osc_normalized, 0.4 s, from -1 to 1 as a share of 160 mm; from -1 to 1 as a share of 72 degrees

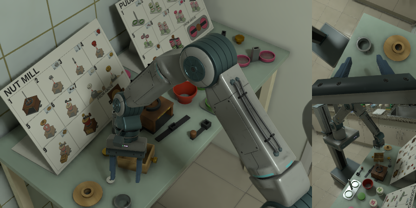R 511 122 67, -30 36 -89, 76 64 0, 63. Camera -113 550 1095, 54 -47 -70, -67 -74 -1

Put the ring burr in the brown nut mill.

[-0.033, 0.038, -0.008, 0.000, 0.000, -0.021, -0.15]
